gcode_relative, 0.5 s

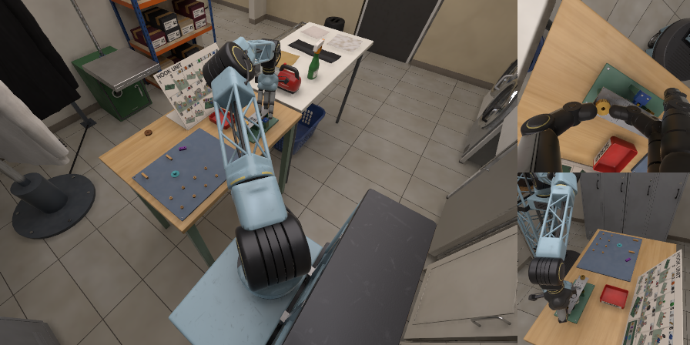R 563 -696 83, -6 9 -99, -47 87 11, 18, tips 0 -23 158, 30 108 170, 0 19 160, -30 94 176. Base. Camera -16 144 863, 36 -47 -81, -80 -60 0

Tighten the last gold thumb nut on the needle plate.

G91 G1 X0.0 Y0.0 Z0.0 A0.0 B0.0 C0.0 S25.2
M100 (thumb) 0.0 -7.5 2.1
M100 (index) 0.0 7.8 -6.2
M100 (middle) 0.0 12.6 3.8
M100 (ring) 0.0 13.9 -6.9
